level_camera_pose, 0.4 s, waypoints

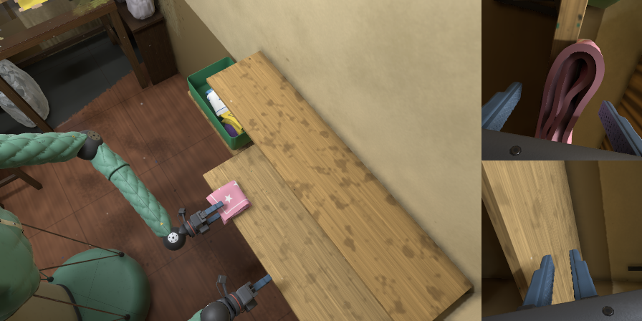R 64 1214 143, 77 31 55, 26 -95 18, 20. L -100 1300 418, 83 0 56, 0 -100 0, 95. Base. Camera 2079, -2 90 43, 100 2 0
R516804286577531555526405518020 L475825354583500556500400500095 B500500500

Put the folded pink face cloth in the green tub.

L475824354583500555500400500071
